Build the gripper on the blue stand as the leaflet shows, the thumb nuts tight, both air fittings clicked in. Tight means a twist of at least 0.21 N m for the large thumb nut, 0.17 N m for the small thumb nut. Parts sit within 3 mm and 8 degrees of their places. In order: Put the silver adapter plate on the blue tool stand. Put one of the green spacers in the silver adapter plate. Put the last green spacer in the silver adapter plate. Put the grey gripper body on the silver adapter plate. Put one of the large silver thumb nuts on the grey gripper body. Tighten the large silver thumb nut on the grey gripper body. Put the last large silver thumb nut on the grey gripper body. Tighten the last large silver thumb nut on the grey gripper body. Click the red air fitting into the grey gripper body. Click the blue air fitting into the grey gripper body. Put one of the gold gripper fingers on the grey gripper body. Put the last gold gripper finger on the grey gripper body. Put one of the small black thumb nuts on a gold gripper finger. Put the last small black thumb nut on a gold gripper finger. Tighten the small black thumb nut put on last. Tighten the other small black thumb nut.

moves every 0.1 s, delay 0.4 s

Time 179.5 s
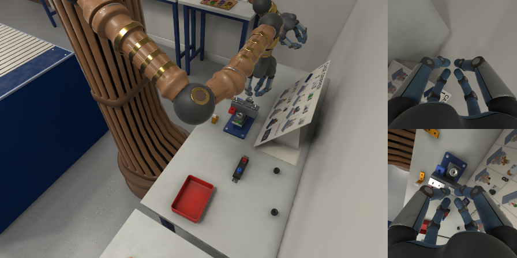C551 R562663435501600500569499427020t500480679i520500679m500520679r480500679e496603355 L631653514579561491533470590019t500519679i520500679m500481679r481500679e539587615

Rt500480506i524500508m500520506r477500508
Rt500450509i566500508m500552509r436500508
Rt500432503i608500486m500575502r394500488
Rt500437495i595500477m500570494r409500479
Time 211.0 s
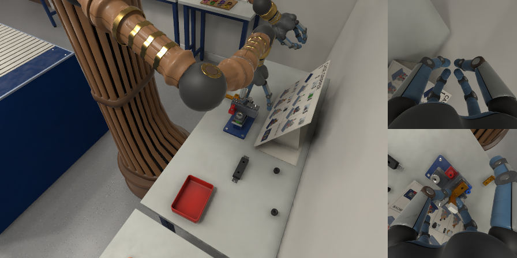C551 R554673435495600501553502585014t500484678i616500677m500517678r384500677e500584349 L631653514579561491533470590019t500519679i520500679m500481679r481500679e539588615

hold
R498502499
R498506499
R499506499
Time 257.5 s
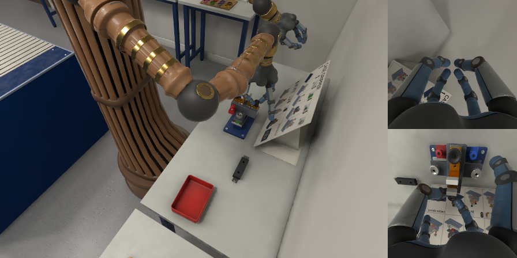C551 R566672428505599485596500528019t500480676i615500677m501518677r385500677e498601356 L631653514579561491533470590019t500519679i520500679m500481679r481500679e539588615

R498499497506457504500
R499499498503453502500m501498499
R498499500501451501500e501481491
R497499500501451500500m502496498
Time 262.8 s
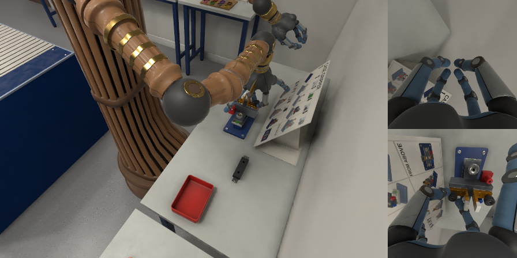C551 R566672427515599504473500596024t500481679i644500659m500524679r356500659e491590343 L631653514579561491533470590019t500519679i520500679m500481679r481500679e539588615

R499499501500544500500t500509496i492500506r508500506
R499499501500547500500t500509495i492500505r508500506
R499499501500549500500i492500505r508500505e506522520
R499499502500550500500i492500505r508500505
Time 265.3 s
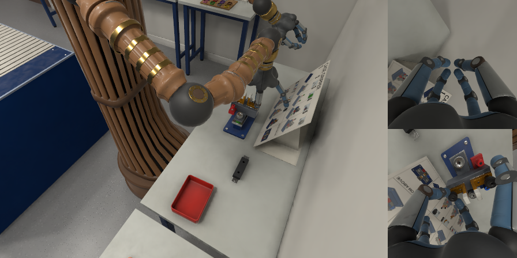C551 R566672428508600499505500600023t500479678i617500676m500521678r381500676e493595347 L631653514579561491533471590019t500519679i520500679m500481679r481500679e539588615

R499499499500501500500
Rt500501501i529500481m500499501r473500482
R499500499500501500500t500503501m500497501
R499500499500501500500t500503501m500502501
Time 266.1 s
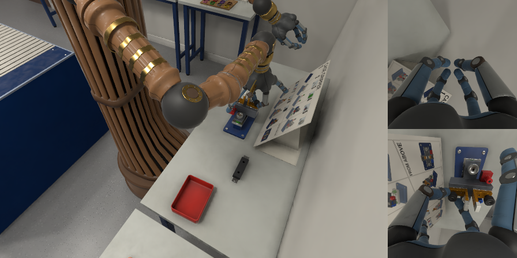C551 R566672428515599504472500596021t500481679i642500661m500521679r358500661e490593343 L631653514579561491533470590019t500519679i520500679m500481679r481500679e539588615

R498499500500522500500t500508496i489500508r508500506
R498499500500538500500i494500505m499487493r508500506
R499499501500546500500i497500502r508500506e505519516
R499499501500548499500i499500500r508500505
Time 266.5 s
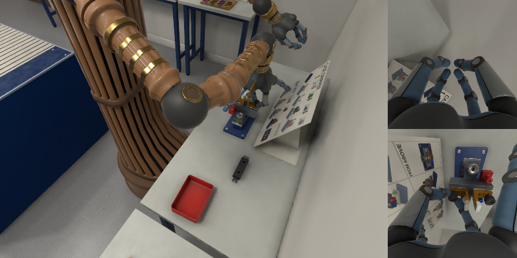C551 R566672428515599504475500597019t500482677i641500662m501520678r358500660e490594344 L631653514579561491533470590019t500519679i520500679m500481679r481500679e539588615

R499499501499549500500i499500501m498487493r508500505
R500499501499550500500i496500503r508500505e508520523
R500499501499551500500i494500503r508500505
R500499501500549499500i498500501r509500505
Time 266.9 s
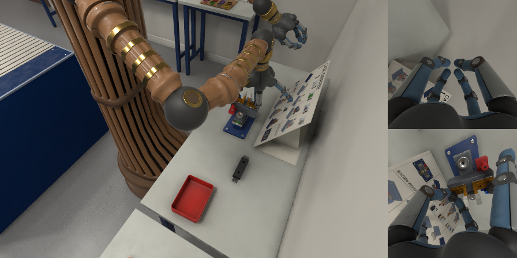C551 R566672428515599497522500597019t500482678i631500670m501520678r366500667e491600348 L631653514579561491533470590019t500519679i520500679m500481679r481500679e539588615

R500499500500533499500r506500503e504512516
R499499499499513500500t500509495i497500501m498488494
Ri496500502r502500501
hold
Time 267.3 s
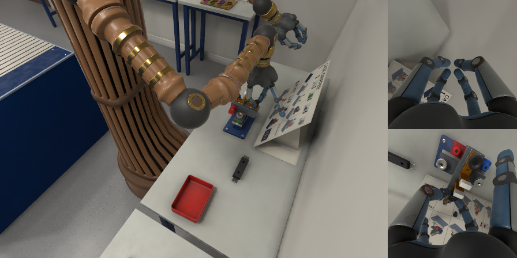C551 R566672428507599486588500547018t500481678i625500673m501519678r377500674e493612360 L631653514579561491533470590019t500519679i520500679m500481679r481500679e539588615

Rt500507496i496500502m498490495r502500501
Rt500503499i499500500m499496498r501500500e503496499
R499499500501498500500t500499500i501500499m500501500r499500499e504491496
R499499499503484501500t500499500e501488490
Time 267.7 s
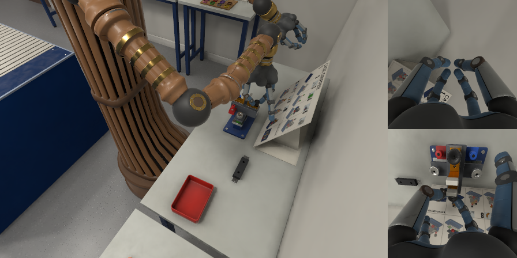C551 R566672428504599485596501528018t500482678i623500674m501519678r382500676e494613361 L631653514579561491533470590019t500519679i520500679m500481679r481500679e539588615

R499499498507466503500t500498500m500502500
R499499497507456504500m500502500r499500500
R499499498504451502500t500499499e500479484
R498500499501449501500
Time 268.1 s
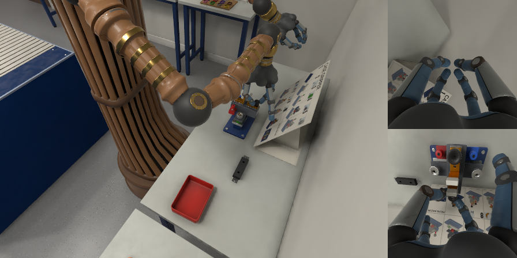C551 R566672428504599486595500532021t500480678i622500674m501520678r382500676e494610359 L631653514579561491533470590019t500519679i520500679m500481679r481500679e539588615

R498499499500450500500t500498500i511500494m500501500r487500493
R497499500500451498500t500498501i516500490r483500490
R497498499501450493500e492482482
R497499497501459492500i510500492m499501501r489500492
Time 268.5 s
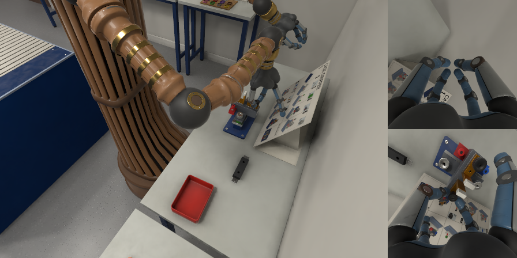C551 R566672428506600496553500585024t500478678i623500674m501522678r381500676e493601351 L631653514579561491533470590019t500519679i520500679m500481679r481500679e539588615

R497499498501479495500i508500494r491500493
Ri506500495r492500493
Rr494500495
Ri502500498r497500497
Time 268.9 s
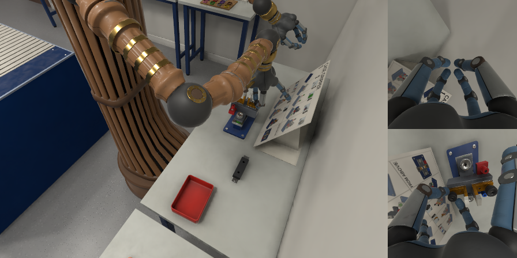C551 R566672428513599502482500598027t500476678i637500665m501523678r365500667e491594345 L631653514579561491533471590019t500519679i520500679m500481679r481500679e539587615

Rt500504500i502500498m500494499r496500496
R498499499500501500500
Rt500505500m500494500
R499499499500502500500t500505500m500500499
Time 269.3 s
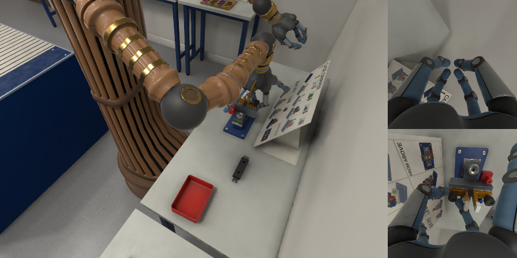C551 R566672428515599504471500596028t500476679i644500659m500524679r358500661e490594344 L631653514579561491533470590019t500519679i520500679m500481679r481500679e539588615

Rt500502499i499500501m500495497r496500496
R499500499500501500500t500505496i494500505m500488493r499500499
R498500500500510500500t500508494i492500506m500482491r503500503
R498499500500528500500i492500506m500484491r506500505
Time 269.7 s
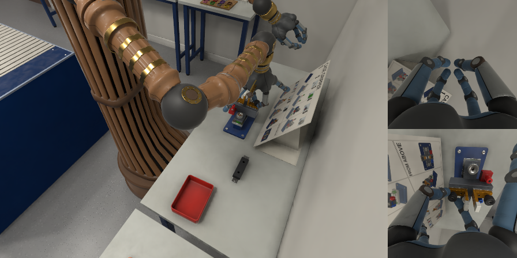C551 R566672428515599504472500596021t500480679i646500658m500521680r359500662e490594344 L631653514579561491533470590019t500519679i520500679m500481679r481500679e539587615

R499499500500541500500i492500506m500485492r507500505
R499499501500546499500i492500506r507500505e506519517
R499499501499548499500i492500505m499485492
R499498501499550500500i492500505r506500504
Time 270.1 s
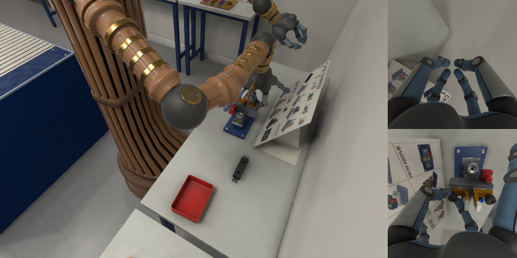C551 R566672428515599502485500599019t500482678i640500662m500520678r362500664e490597346 L631653514579561491533470590019t500519679i520500679m500481679r481500679e539588615

R499499501500551500500i492500505e507521524
R500499501500551500500i492500505m498486493
R500499500499545500500i491500505
R499499500499527500500i492500504
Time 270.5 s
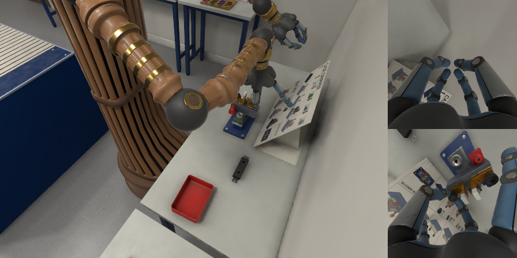C551 R566672428513599492553500585019t500481678i630500669m501519678r369500669e492607353 L631653514579561491533470590019t500519679i520500679m500481679r481500679e539588615

hold
hold
hold
hold
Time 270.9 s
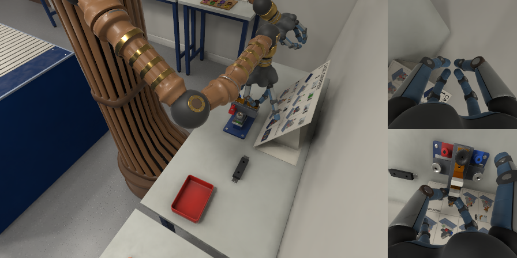C551 R566672428504599485595501531019t500481678i621500675m501519678r373500672e493615362 L631653514579561491533470590019t500519679i520500679m500481679r481500679e539588615

Rt500506497i499500500m499491495e504492497
R499499500501496500500t500502499m500497499e504488494
R499499499504480502500t500499500i501500500m500501500e500487488
R499498498507464504500t500499500i501500500m500502500
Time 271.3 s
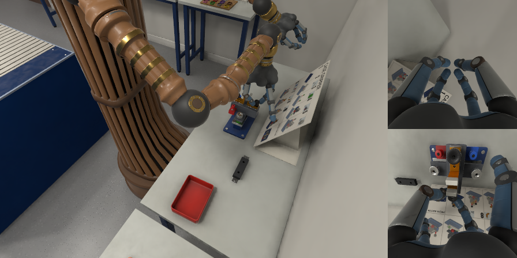C551 R566672428504599485596500528019t500481678i617500676m500519678r373500672e493615362 L631653514579561491533470590019t500519679i520500679m500481679r481500679e539588615

R499499497506455503500t500498500m501502500e497483482
R499499498503451501500m501502500
R498499499501449501500
R498499499501450501500i502500499m500502500r499500499e503478488
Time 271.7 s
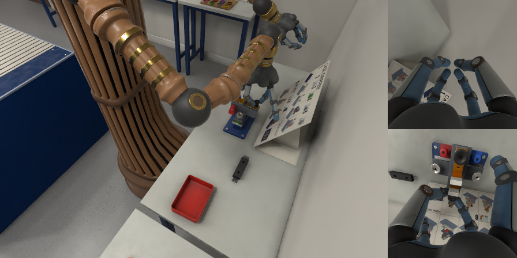C551 R566672428504600491584501554022t500479678i617500676m500520679r373500672e493609357 L631653514579561491533471590019t500519679i520500679m500481679r481500679e539588615

R498499499501451497500i505500497r497500498
R497499498501450492500i510500494r493500495
R496499498501463492500t500499500i516500490m500501500r488500491
R497499498501483496500i519500488r488500491
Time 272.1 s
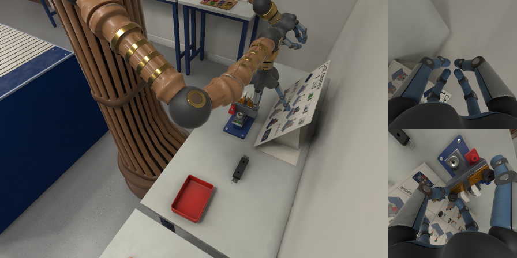C551 R566672428506600498524500597025t500478678i618500676m501522679r373500672e493600350 L631653514579561491533470590019t500519679i520500679m500481679r481500679e539588615

Rt500499500i515500490r489500492
Ri511500492r493500494
Ri507500494r495500496
Rt500504500i505500496m500495500
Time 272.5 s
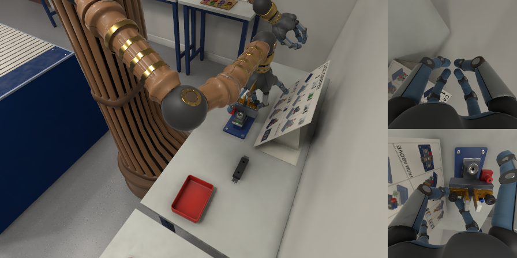C551 R566672428515599504471500596027t500477678i633500667m500523679r363500665e489596344 L631653514579561491533470590019t500519679i520500679m500481679r481500679e539588615

R498498500500501499500e503497501
R498498500500502499500t500504500
Rt500504501m499500500
R499500499500501500500t500502499i499500501m500495498
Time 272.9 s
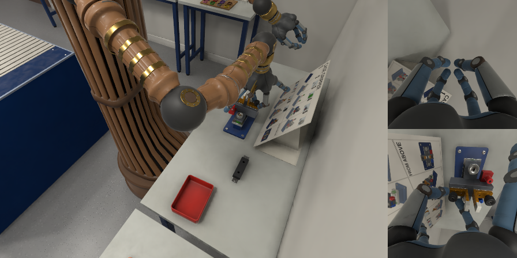C551 R566672428515599505472500596026t500477678i645500658m500523679r357500661e489596344 L631653514579561491533471590019t500519679i520500679m500481679r481500679e539588615

R499500499500501500500t500505496i496500504m500489494r502500501
R498500500500513500500t500508494i493500506m500483491r506500505
R498499501500532500500i492500507r509500507
R499499501500544500500i490500508r507500505
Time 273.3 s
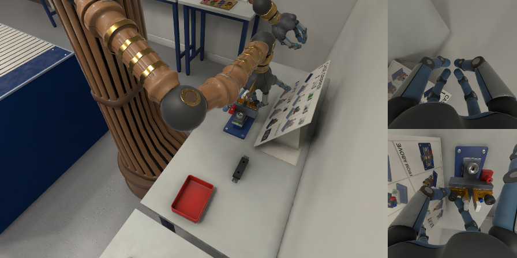C551 R566672428515599504474500596021t500481680i646500658m500521680r356500659e489596344 L631653514579561491533470590019t500519679i520500679m500481679r481500679e539588615

R499499501500547500500i492500506r505500504e506519519
R499499501499548500500t500509496r502500501
R499499501499549500500i496500503
R499499501500550500500e507521524
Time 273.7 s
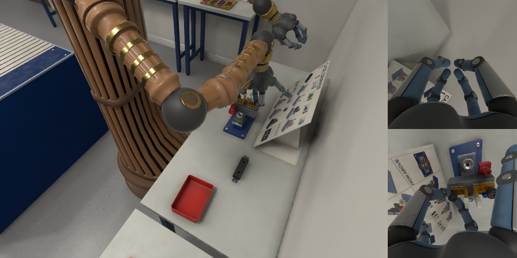C551 R566672428515599498514499599019t500481678i637500666m501519678r368500669e490602348 L631653514579561491533470590019t500519679i520500679m500481679r481500679e539588615

R499499501500551500500t500509495i498500501m498486493r504500502
R499499501499543500500r506500504
R499499501499523499500
Ri497500502r505500503
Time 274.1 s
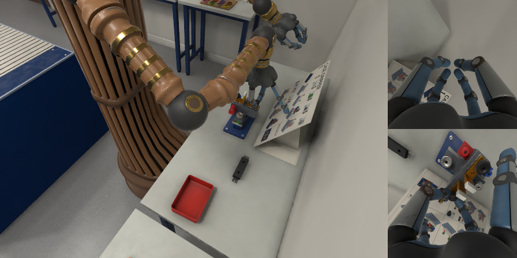C551 R566672428510599488577500563019t500481678i631500670m501519678r371500670e492611357 L631653514579561491533470590019t500519679i520500679m500481679r481500679e539588615

Ri495500503r501500500
hold
Rt500506497i499500500m500492496r499500499e503495499
Rt500501499i503500498m500499499e505491497
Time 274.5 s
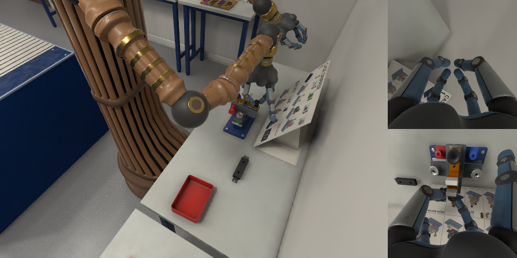C551 R566672428504599485596500528019t500481678i629500671m500519679r376500674e493616363 L631653514579561491533470590019t500519679i520500679m500481679r481500679e539588615

R499499499502492501500t500499500m500501500r500500501
R499499499505475503500t500499500m500502500e499487486
R499499498507461504500t500498500m500502500
R499499497505453503500t500498500m500503500
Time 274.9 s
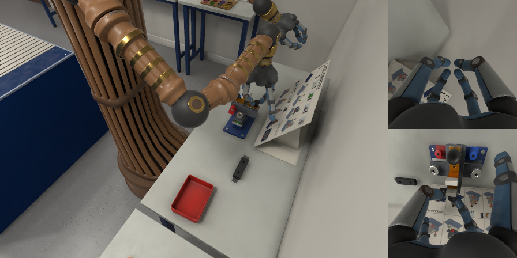C551 R566672428505599485596500528020t500480679i625500673m500519679r377500674e493614362 L631653514579561491533470590019t500519679i520500679m500481679r481500679e539588615

R498499498502450502500t500498499r500500499e501479484
R498499498501450500500t500499500i504500498m500503500r495500497
R499499499501451499500i511500492r489500493
R498499499500450496500i512500491r479500485e496481484
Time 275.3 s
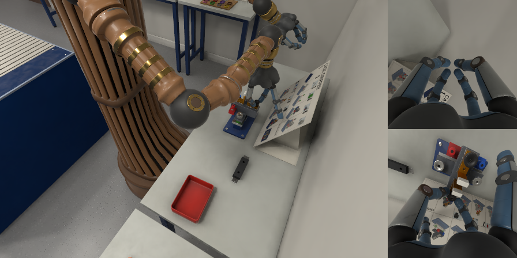C551 R566672428505600494569501573025t500477679i628500672m500521679r376500674e492608355 L631653514579561491533470590019t500519679i520500679m500481679r481500679e539588615

R496499498501452492500i512500490r485500489
R497498498501469493500i509500493r492500493
R498499498501489497500i506500495r495500495
Rr494500495
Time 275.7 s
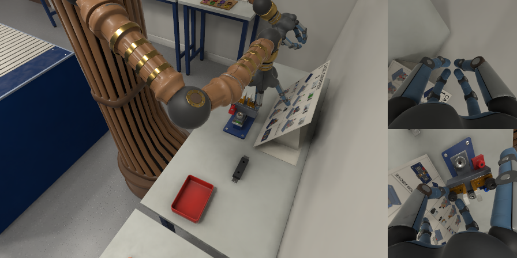C551 R566672428510600500500500600028t500476679i636500666m500524679r368500669e492599348 L631653514579561491533470590019t500519679i520500679m500481679r481500679e539588615

R499500500500500500500r494500495
hold
Rt500502500m500498500
R498498499500501500500t500505500m500495500
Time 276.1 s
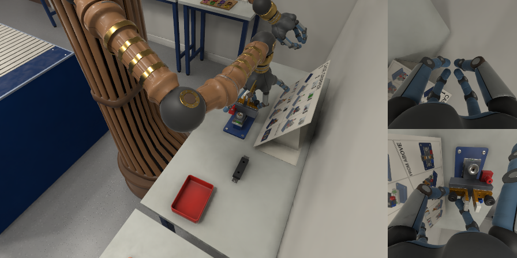C551 R566672428515599505472500596029t500476679i645500658m500524679r357500660e489597344 L631653514579561491533470590019t500519679i520500679m500481679r481500679e539588615

hold
R498499499500501500500t500505500m500495500
R498500500500502500500t500501499m500497498
Rt500505497i497500502m500491495r499500499
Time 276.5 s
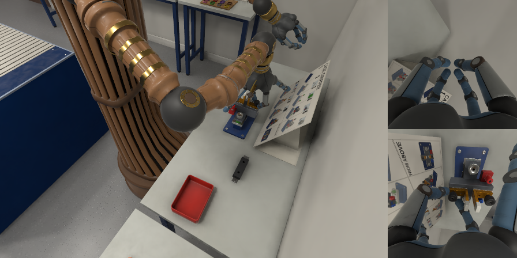C551 R566672428515599504472500596025t500478679i646500658m500523679r357500660e489597344 L631653514579561491533470590019t500519679i520500679m500481679r481500679e539588615

R499500500500503500500t500508495i493500506m500486492r503500503
R499499500500518500500t500510494i492500506m500486492r507500506
R498499500500536499500t500510495i492500506r508500506e503514511
R498499501500545499500i492500506r508500506
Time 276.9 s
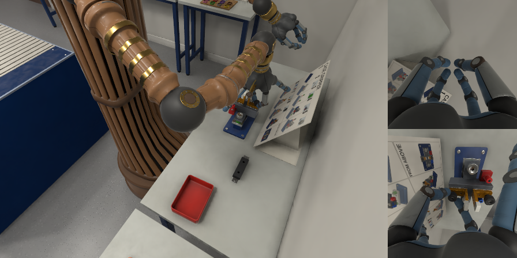C551 R566672428515599504474500597021t500480679i645500659m500520679r358500661e489597345 L631653514579561491533470590019t500519679i520500679m500481679r481500679e539588615

R499499501500548500500i492500505r507500505
R499499501500549500500i492500505r507500504e507520522
R499499501500550500500i492500505m497487493
R500499501500550500500i492500505r504500502
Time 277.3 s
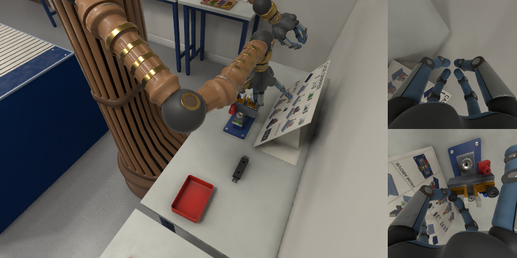C551 R566672428516599497519500598019t500481678i635500666m501519678r366500667e489603348 L631653514579561491533470590019t500519679i520500679m500481679r481500679e539588615

R500499501499550500500i491500505m496487493r506500504e507520526
R500499501499537500500i492500504r507500504
R499499500499517500500
Ri495500502r501500500
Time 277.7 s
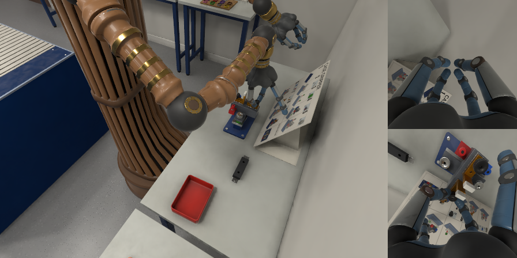C551 R566672428509599488581500559018t500481678i626500672m502519678r373500672e491613358 L631653514579561491533470590019t500519679i520500679m500481679r481500679e539588615

Rr501500500
Rm497488494r502500501
Rt500504498i501500500m499494497r501500501e502496498
R499499500500499499500t500499500i502500499m500500499e504491496
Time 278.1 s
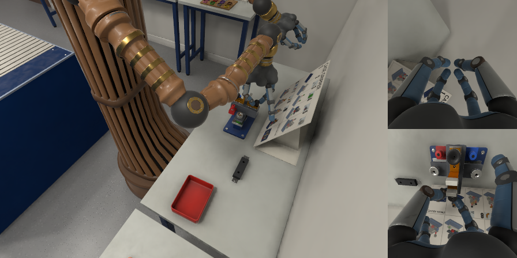C551 R566672428504599485596501528018t500481678i617500676m501519678r379500675e492617363 L631653514579561491533470590019t500519679i520500679m500481679r481500679e539588615

R499499499502489500500m500501500r499500500e504482488
R499499498506473503500t500499500m500502500
R499499498507462504500t500499499m500502500e497482481
R498499498505455503500t500498499m500502500
R498498498502451501500m500501500
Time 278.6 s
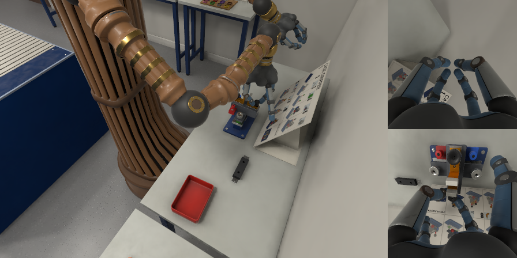C551 R566672428505599485595500530021t500480679i617500676m501520678r380500676e493613360 L631653514579561491533470590019t500519679i520500679m500481679r481500679e539588615

R498499499501450501500i502500499r499500499e503479487
R498499499500451500500i513500493m500501500r489500493
R498499499500451496500t500499501i516500491r483500489e496481484
R497499498501452492500i517500490m499501501r481500487
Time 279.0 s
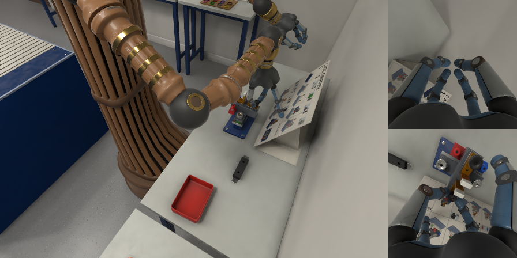C551 R566672428506600495561500579025t500478678i618500676m501522678r379500676e492605353 L631653514579561491533470590019t500519679i520500679m500481679r481500679e539588615

R497499498501468493500i514500491m499501501r487500490
Ri512500491r491500492
R499499500501499499500i508500493r494500495
hold
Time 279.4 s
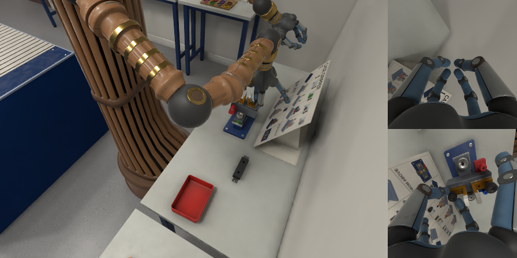C551 R566672428511599501491500600027t500476679i630500669m501523678r367500668e491596346 L631653514579561491533471590019t500519679i520500679m500481679r481500679e539587615

Rt500503500m500497500r498500498
Rt500506500m500495500
R498499499500501500500m500494500
Rt500505500i505500495m500494500
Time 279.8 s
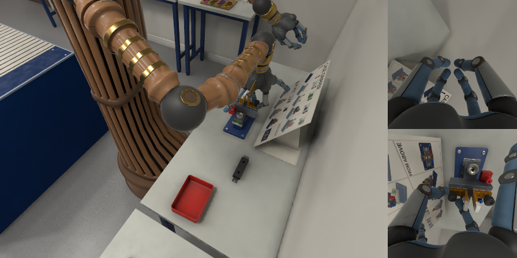C551 R566672428515599504472500596028t500476679i642500661m500524679r355500658e489596344 L631653514579561491533470590019t500519679i520500679m500481679r481500679e539588615

R498500499500501500500t500503498i505500496m500495497r500500501
R498500499500501500500t500507495i501500499m500489493r504500504
R499500499500504500500t500510493i497500503m501485490r508500506
R499499500500519500500i493500506r508500506
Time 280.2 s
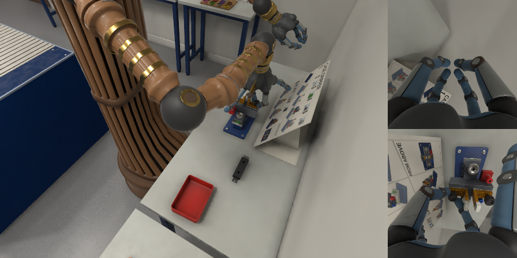C551 R566672428515599504472500596021t500480679i641500662m500521680r355500658e489596344 L631653514579561491533470590019t500519679i520500679m500481679r481500679e539588615

R498498501500536500500t500509495i492500506m500485492r508500506e504514511
R498498501500545500500i493500505r508500506
R499499501500547500500t500509496i495500503r508500505
R499499501500549500500m498485492r508500505e507520522
